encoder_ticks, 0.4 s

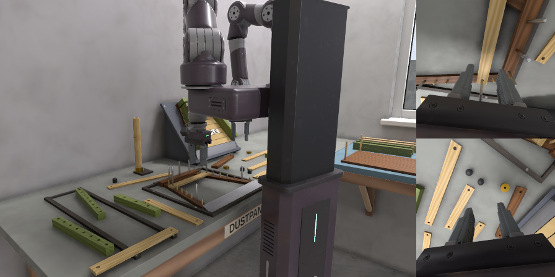R joints -10 29 40 119 0 -7 44, 290 -147 137, -1 0 -100, 55 84 -1, 44. L joints -28 37 50 106 0 -13 -47, 267 80 75, 0 0 -100, 96 27 0, 44. Torso joints 826. Base. Camera -645 655 388, 81 -55 -20, -56 -83 0
1930,2374,2506,3402,2048,1963,2546,44,1732,2470,2613,3250,2047,1903,1517,44,826,0,0,2048

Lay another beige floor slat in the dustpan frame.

1930,2374,2506,3402,2049,1963,2545,44,1733,2458,2610,3260,2047,1912,1516,44,826,0,0,2048
